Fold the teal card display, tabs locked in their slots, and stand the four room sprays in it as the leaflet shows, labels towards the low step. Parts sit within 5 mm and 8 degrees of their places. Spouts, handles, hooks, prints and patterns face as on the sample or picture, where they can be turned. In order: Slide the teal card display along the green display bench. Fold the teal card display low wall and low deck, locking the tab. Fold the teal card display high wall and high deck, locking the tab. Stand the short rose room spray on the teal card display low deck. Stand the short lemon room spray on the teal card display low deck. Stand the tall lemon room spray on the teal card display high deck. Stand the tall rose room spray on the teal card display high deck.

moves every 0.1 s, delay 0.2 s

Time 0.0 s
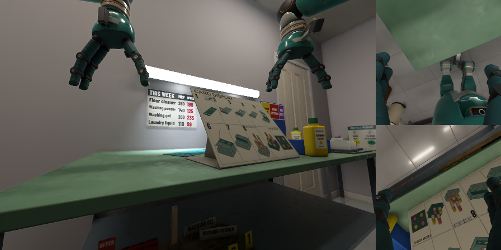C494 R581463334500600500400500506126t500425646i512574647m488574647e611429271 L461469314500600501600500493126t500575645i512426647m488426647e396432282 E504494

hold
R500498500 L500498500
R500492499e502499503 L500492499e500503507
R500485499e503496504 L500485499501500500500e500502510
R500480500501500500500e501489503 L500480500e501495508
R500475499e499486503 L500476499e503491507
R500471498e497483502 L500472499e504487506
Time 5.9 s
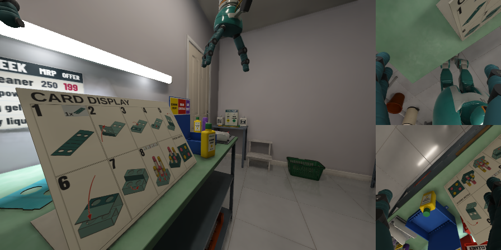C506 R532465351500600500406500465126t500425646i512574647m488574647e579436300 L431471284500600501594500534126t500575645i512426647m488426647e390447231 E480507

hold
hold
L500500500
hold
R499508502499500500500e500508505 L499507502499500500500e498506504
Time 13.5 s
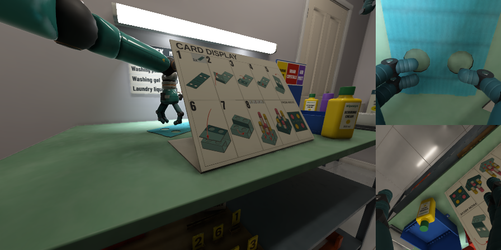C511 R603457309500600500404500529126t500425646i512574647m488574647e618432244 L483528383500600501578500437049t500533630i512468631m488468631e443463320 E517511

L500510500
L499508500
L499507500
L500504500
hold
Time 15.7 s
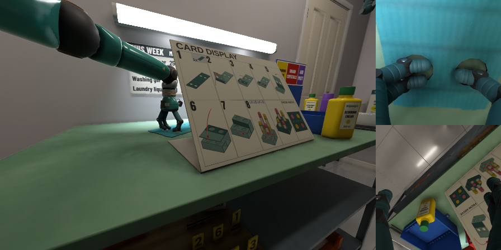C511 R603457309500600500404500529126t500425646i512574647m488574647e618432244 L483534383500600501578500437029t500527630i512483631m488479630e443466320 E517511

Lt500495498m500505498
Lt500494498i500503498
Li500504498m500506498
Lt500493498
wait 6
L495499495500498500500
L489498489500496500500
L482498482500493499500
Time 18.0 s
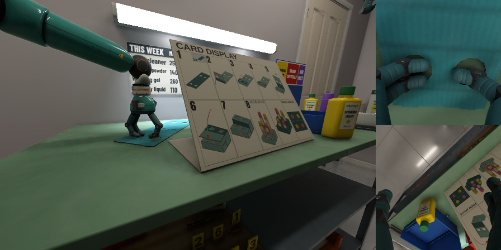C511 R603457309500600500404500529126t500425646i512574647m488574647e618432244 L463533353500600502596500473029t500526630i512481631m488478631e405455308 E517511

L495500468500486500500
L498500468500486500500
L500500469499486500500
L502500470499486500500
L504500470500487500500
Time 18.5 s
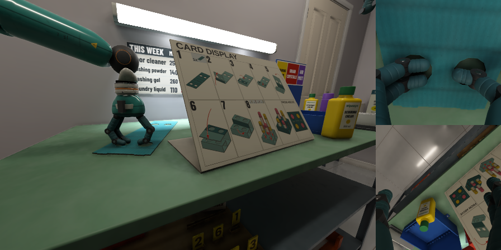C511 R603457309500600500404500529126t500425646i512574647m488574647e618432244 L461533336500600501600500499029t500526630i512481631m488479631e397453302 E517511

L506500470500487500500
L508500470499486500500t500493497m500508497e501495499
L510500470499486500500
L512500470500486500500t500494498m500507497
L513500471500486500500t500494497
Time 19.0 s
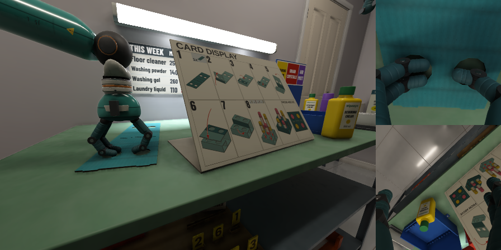C511 R603457309500600500404500529126t500425646i512574647m488574647e618432244 L464533319500600501597500525029t500525630i512481631m488479631e395452300 E517511

L514500471500486500500
L516500471500486500500t500493497m500508496
L517500473499487500500t500492497i500505498m500509496
L514500479499490500500t500491496i500506497
L509500486500493500500
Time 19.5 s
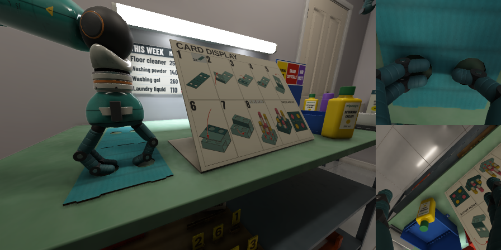C511 R603457309500600500404500529126t500425646i512574647m488574647e618432244 L472534303500600501587500549029t500526630i512481631m488479631e401452305 E517511

L504501493t500494497i500504498m500507496
L501502498500499500500t500495498i500503498m500506497
L500502500t500498499i500501499m500502499
Lt500501500i500499500m500499500
Lt500502500i500498500m500498500
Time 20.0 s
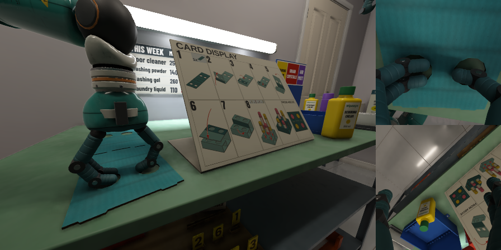C511 R603457309500600500404500529126t500425646i512574647m488574647e618432244 L475534300500600501584499555029t500526630i512481631m488478630e404453307 E517511

Lt500504500i500496500m500496500
Lt500505500i500495500m500495500
Lt500511502i500485500m500490501
Lt500510503i500484500
Lt500509503i500485500m500492501
Lt500506503i500496500m500495501
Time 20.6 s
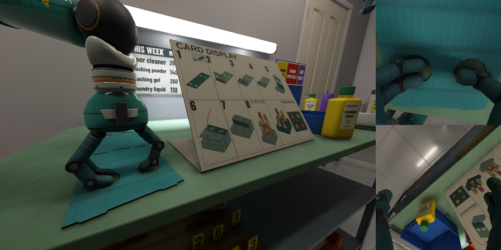C511 R603457309500600500404500529126t500425646i512574647m488574647e618432244 L475534300500600501584500555047t500534630i512469631m488470631e404453307 E517511

Lt500505503i500502500m500496501
hold
Lt500503502i500503500
Lt500503502m500499500
Lt500503503m500501500
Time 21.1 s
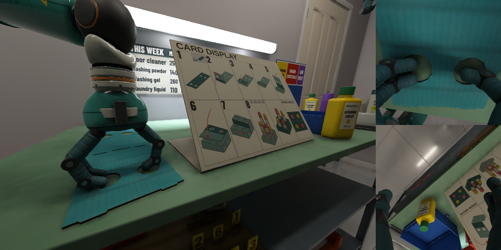C511 R603457309500600500404500529126t500425646i512574647m488574647e618432244 L475533300500600501584499554053t500536631i512467631m488465632e403452307 E517511

hold
hold
Lm500502500
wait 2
L500497500m500501499
L500490500e501491498
L500482500t500499500
L500476500t500496497
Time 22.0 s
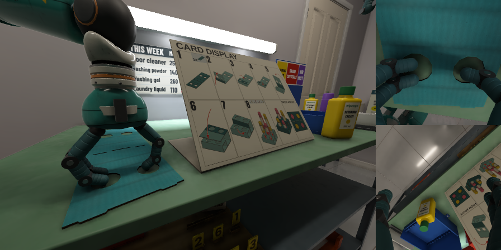C511 R603456309500600500404500529126t500425646i512574647m488574647e618432244 L475531300500600501584499554054t500538634i512467631m488468631e403450306 E517511

L500480500t500496496
L500488500t500497497
L500494500
hold
hold
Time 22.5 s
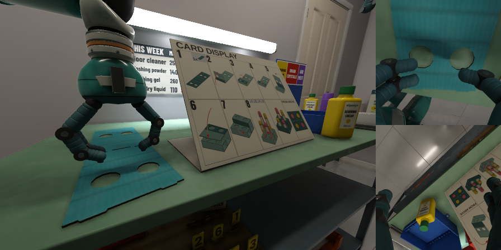C511 R603456309500600500404500529126t500425646i512574647m488574647e618432245 L475522299500600501584500554049t500534630i512467631m488468631e402446304 E517511

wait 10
R499500500t500508500i500492500m500492500 L503495503t500503506i500492512m500491512
R498501500t500512500i500488500m500488500e500497496 L506491506499500500500t500512514i500486515m500485515
R497501499500498499500t500511500i500489500m500489500e499494496 L506490507t500514514i500488512m500488512
R496502498500495500500t500508499i500490499m500490499e500495496 L505491507498499499500m500494505
R493503499500490500500t500507500i500489500m500489500e500497496 L503494506498499499500
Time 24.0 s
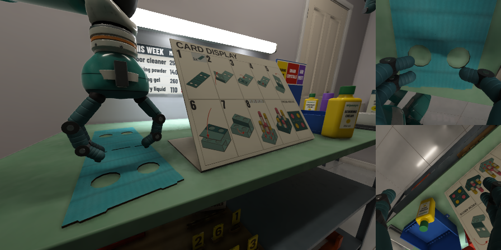C511 R602457309500600500404500528112t500435646i512564647m488564647e618431244 L476520301500600500584500555069t500541640i512456643m488456643e403445304 E517511

R491504499500485500500t500506500i500489500m500489500e499495496 L502496505498500499500
R491505499500483500500t500506500i500488500m500488500e498492495 L501496504498500499500
R492503498500482501500t500507499i500489496m500489496e499494495 L500496504498499499500
R493503498500482501500t500508500i500489492m500489492 L500496504498499499500
R493504498500482500500t500508500i500487485m500487485 L500497504498499499500
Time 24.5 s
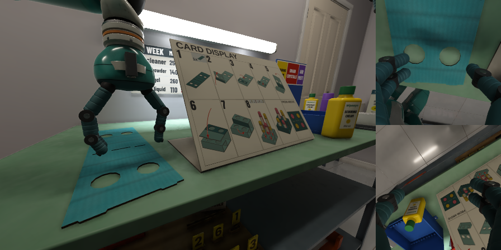C511 R598459308500600500400500505085t500445646i512547647m488547647e617428241 L478517304502600496583501555079t500548646i512453646m488452646e403445304 E517511

R492504499500482500500t500509497i500488488m500488488 L500497505498499499500
R491504499500482501500t500509493i500489492m500489492 L500497505497499499500
R490505499500482501500t500509490i500491497m500491497 L500497505498500498500
R491505498500482500500t500512487 L500497505498500498500
R490505498500482500500t500511491 L500497505498499499500
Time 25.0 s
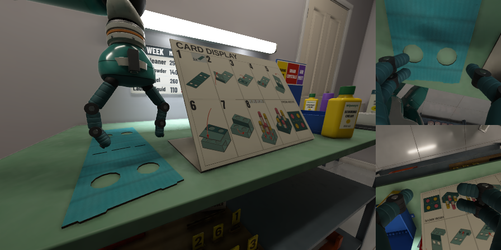C511 R594461307499600499405499470052t500459641i512528631m488528631e618429242 L478515306504600492582501557079t500548646i512453646m488452646e401445303 E517511

R490505498500482500500t500508494 L499497505498499499500
R489506498500481500500t500506498 L499497505497500499500
R489506498499481501500t500505499 L499497505497500499500
R488506498499482501500 L499497505498499499500
R488506498500482500500t500502500 L499498505498499499500
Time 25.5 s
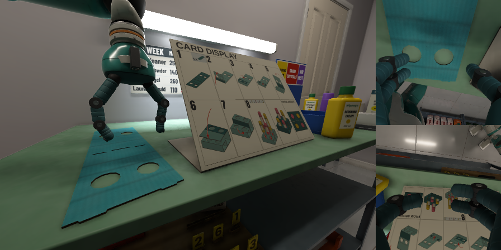C511 R588464306499600499421499439033t500473629i512523631m488523631e618431243 L478513309506599487582502557079t500548646i512453646m488452646e401446303 E517511

R487506498500482500500e498499502 L498498506498499499500
R487506498500482500500 L498498505498499499500
R486507498500481500500 L498497505498499499500
R486507498499481501500 L498497506498500499500
R486507498499482501500 L498498506498500499500
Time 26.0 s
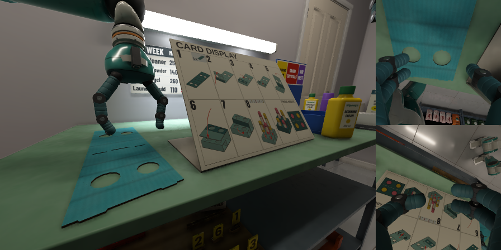C511 R581467305500600498447498416031t500476629i512523631m488523631e617431245 L477512312509598484581503559079t500548646i512453646m488452646e400446302 E517511

R486507498500482500500 L498499506498499498500
R486508498500482500500 L498499505497499498500
R485508498499482500500 L497498505
R485508497499481500500 L497498506498499499500
R485508497500481500500 L497498506498499499500
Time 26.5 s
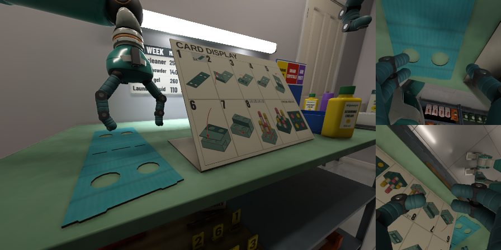C511 R574471304500600497479497402030t500476629i512523631m488523631e616433248 L476511315512597479581503559079t500548646i512453646m488452646e398447301 E517511

R484508497500481500500 L497498506498499499500
R484508498499482500500 L497499505498500499500
R484508498499482500500e494499507 L497499506497500499500
R484508498500482500500e495500506 L497499506497499499500
R484508497500481500500 L497499506498499498500
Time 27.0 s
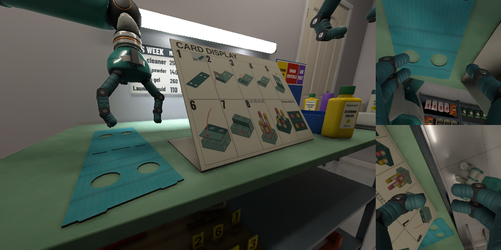C511 R565476302502600496514496401030t500476629i512523631m488523631e614434252 L474510318514596476580504560079t500548646i512453646m488452646e398447301 E517511

R484510497499481500500 L496500505498499498500
R483509497500482500500 L496499506498499499500
R483509497500482500500 L497499506498500499500
R483509497499481500500 L497499506498500499500
R483509497499481500500 L496500505498499499500
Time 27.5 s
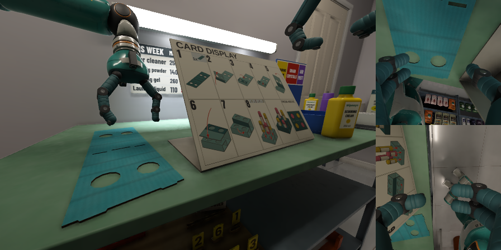C511 R556480300503600496548495412030t500476629i512523631m488523631e611436257 L472509321517594471579505561079t500548646i512453646m488452646e397448301 E517511

R483509498500481500500 L496500505498499499500
R482509497500482500500 L496500506498499499500
R483509497500482500500 L496500506498500498500
R483509497500481500500 L496500505498500498500
R483509497500481500500e491503509 L496500505498499499500
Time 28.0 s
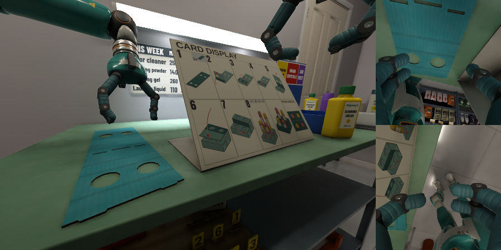C511 R547485299505600497576494435030t500476629i512523631m488523631e606439263 L470509324519593468579505562079t500548646i512453646m488452646e397449301 E517511

R484508497500483500500e489501509 L496500505498499499500
R490505499500490500500 L498500503
L499500501499500500500
L500500500
R500500500500500500500
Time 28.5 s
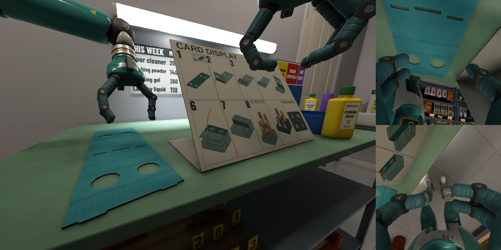C511 R539490298506600498590494458030t500476629i512523631m488523631e603441266 L469509326521591465578505562079t500548646i512453646m488452646e397450301 E517511

R499501499500498500500
R493504498500492500500 L499500502499500499500
R486507498499485500500 L497500505498499499500
R483509498499482499500 L495501506498499499500
R483510497500481499500 L495501505498500499500
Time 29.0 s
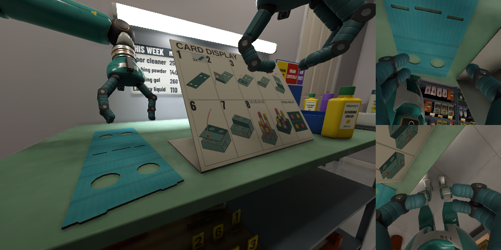C511 R537491297506600498594494466030t500476629i512523631m488523631e600442268 L468509327522591464578506562079t500548646i512453646m488452646e397450301 E517511

R483510496500481500500 L496500505498499499500
R483509497500481500500 L496501505498499498500
R483509498500482500500 L496501505498499498500
R483509497500482500500 L495501505498500499500
R483509497501481500500 L496501505498500499500
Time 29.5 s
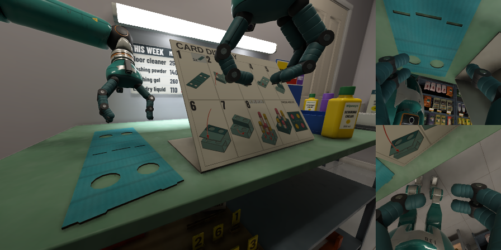C511 R528496296508600500600492501030t500476629i512523631m488523631e594445274 L466510329525588461577506563079t500548646i512453646m488452646e396452301 E517511

R484509497501481500500 L496501505498499499500
R484509497500482500500e487504507 L495501505498499499500
R484509497500482499500e488502506 L495502504498499498500
R484509498500481499500 L496502504498499498500
R485509498500481500500 L496502504498500499500
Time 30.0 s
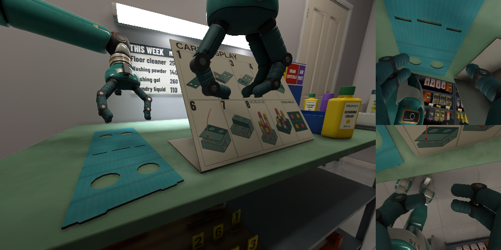C511 R519501294508600503593492535030t500476629i512523631m488523631e587448278 L463510332527586457577507564079t500548646i512453646m488452646e397453302 E517511

R485509497500482500500 L496502504498500499500
R486508497500482500500 L496502504498499499500
R486508497500482500500 L495502504498499499500
R486509498501482500500 L496502504498500498500
R486509498501482500500 L496502504498500498500
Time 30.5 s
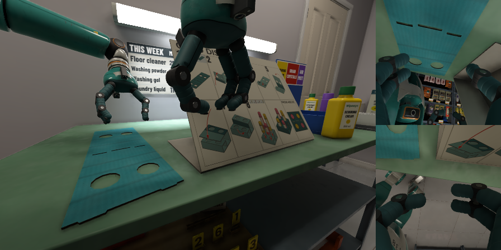C511 R511506293507600505575491565030t500476629i512523631m488523631e580451281 L461511334530584455576508565079t500548646i512453646m488452646e397454302 E517511

R486508497500481500500 L496502503498499499500
R487507498500481500500 L496503503498499499500
R487508498500482500500 L496503503497499499500
R487508498501482500500 L496503503497499499500
R488507498501482500500 L496503503498499498500
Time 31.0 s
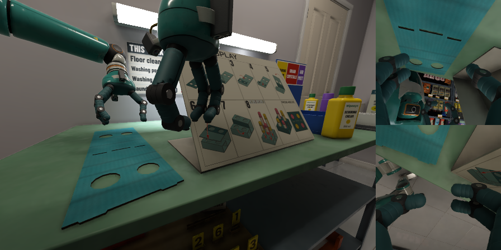C511 R503510292505600508548491587030t500476629i512523631m488523631e575455283 L459513336533581451576508565079t500548646i512453646m488452646e397456303 E517511

R489507498500482500500 L496503503498500498500e501500501
R489508498500482500500 L496503503498500499500e501500501
R489507498501482500500 L497503503498499499500e501501501
R490507498501482500500 L496504502498499499500
R490506499500482500500 L496502502498500498500
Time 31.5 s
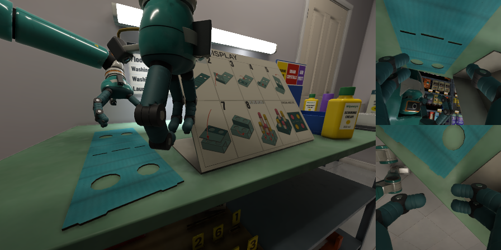C511 R497515290502600510515490598030t500476629i512523631m488523631e570458284 L457514337536578448575509565079t500548646i512453646m488452646e398457304 E517511

R490507499500482500500 L497504502498500498500
R491507499501482500500 L497504502498499499500
R492506498501482500500 L497504501498499499500
R492506498500482500500 L497503501
R492506499500482501500 L498502501
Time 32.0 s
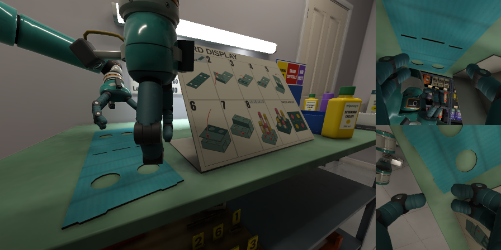C511 R492518290499599511481489598030t500476629i512523631m488523631e567461285 L455516338539575446574510566079t500548646i512453646m488452646e399459304 E517511

R493505499500482501500 L499502501
R493505499500483500500 L499502500499500499500
R495504499501488500500 L497504500
R496503500500494500500 L496506500
R498502500500498500500 L495509500
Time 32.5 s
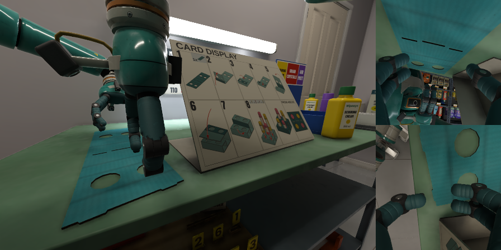C511 R487521289495599510450489586030t500476629i512523631m488523631e565463286 L454517339540573445574509566079t500548646i512453646m488452646e399460305 E517511

L494511500
R499501500 L496508500
R499501500500499500500
R498502500 L500500500
R497503499
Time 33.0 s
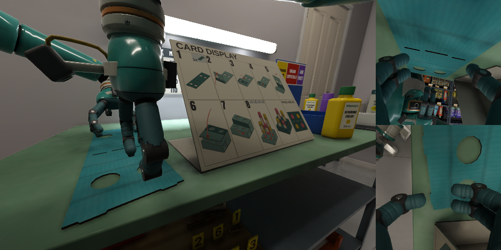C511 R486522289494599510447489584030t500476629i512523631m488523631e564464286 L452522339540573445575509566079t500548646i512453646m488452646e398461305 E517511

R494507499
R493510499
R495507499
hold
R500500500
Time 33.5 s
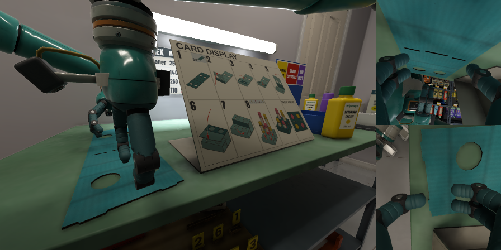C511 R484525288495599510447489584030t500476629i512523631m488523631e562466286 L452522339540573445575509566079t500548646i512453646m488452646e398461305 E517511

hold
R500502500 L500501500
R499511499 L500505500
R499520497 L501510500
R499518498500500501500 L501514500
R499511500 L500514500
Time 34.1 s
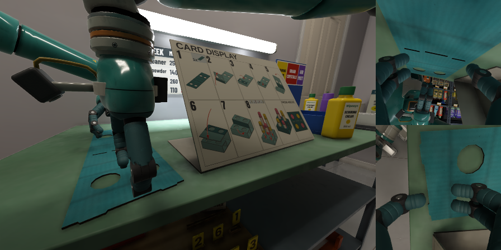C511 R484529288494599510447489584030t500476629i512523631m488523631e561468286 L452523339540573445575509566079t500548646i512453646m488452646e398462305 E517511

R500507501 L500512500501500500500
R500506500 L500510500
R499504500 L500509499
R499502501 L499510499t500501500
R498501504 L499510499t500502500
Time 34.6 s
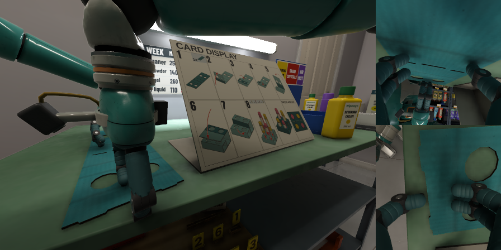C511 R483534288494599510447488584030t500476629i512523631m488523631e561471286 L452529339540574446575508566078t500547645i512453646m488452646e398464305 E517511

R497501506t500499501 Li500500501
R496501507
R496501507t500499502 Lt500503501
Rt500501502 Lt500504501
Rt500503501
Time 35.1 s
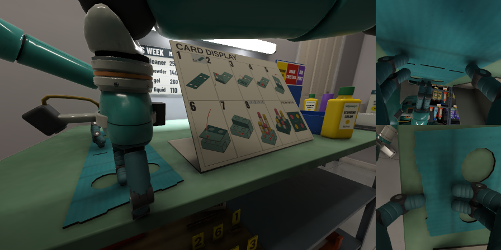C511 R482534290494599509447489584032t500474629i512523631m488523631e560471286 L452529339541574446575507566078t500547645i512452646m488452646e398464306 E517511

Rt500504501
Rt500505500 Lt500504501i500500502
Lt500505501
Rt500506500
Rt500507500 Lt500505500
hold
Rt500507499 Lt500506500
R498502505t500507499
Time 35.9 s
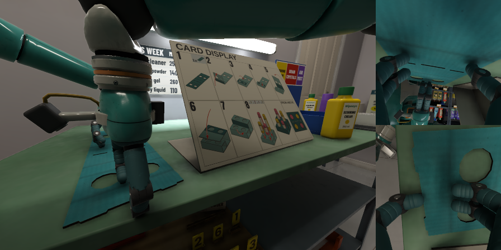C511 R482533290494599509446489584032t500474630i512523631m488523631e560471286 L452529339540574446575507566078t500548646i512453647m488452646e398464306 E517511

R498501505t500508499 Li500499500
R498498505 Li500498500
R498494505t500508498 Lt500506500
R498491505t500509497
R497488506t500509496 Lt500507499
R497487507t500509495
R497485508
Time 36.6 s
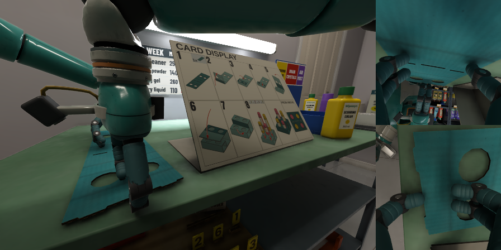C511 R482531290494599509446489584032t500474632i512523631m488523631e560469286 L452529339541574446575507566078t500548646i512453647m488452646e398464306 E517511

R496485509t500510494 Li500497501
R495485510
R495486511
R494487511500500500500 Lt500504501i500497501
R494488512 Li500497500
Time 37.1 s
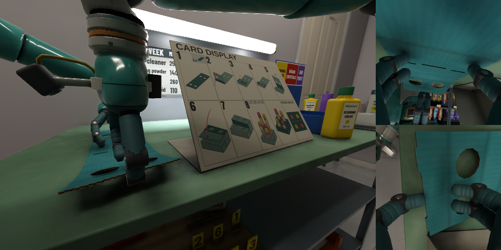C511 R481523292494599509446489584030t500476629i512523631m488523631e559465286 L452529340540574446575508566081t500551645i512453647m488452646e399464306 E517511

R493489513 Lt500502501
R493490514
R492492515 Lt500501501
R492493515t500506499 Lt500500501i500497501
R493493514t500504500
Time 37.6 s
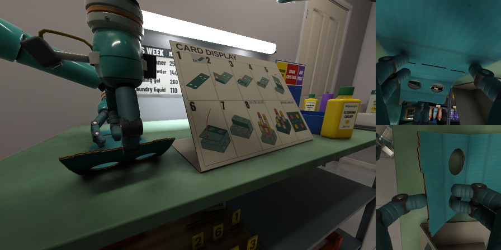C511 R478516296494599509446489584028t500479627i512523631m488523631e555461286 L452529340541574447574507567082t500552645i512452646m488452646e398464306 E517511

R493494514t500502502 Lt500499500
R492495515t500500502
R492497515t500499503 Lt500499500i500498501
R494498512t500498504 Lt500498501
R501500501t500497504
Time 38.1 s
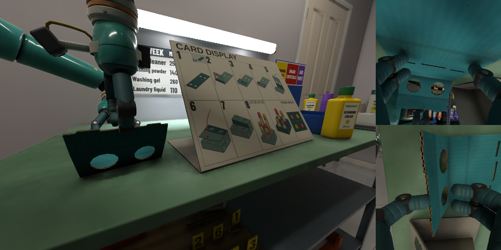C511 R474512302494599509446489584025t500481626i512523631m488523631e551459286 L452529340541574447574507567082t500551645i512452646m488452646e398464306 E517511

R509502488t500496504
R514504479t500496503 Lt500497500
R516506476t500497500 Li500499500
R513513479
R510519484 Li500500501
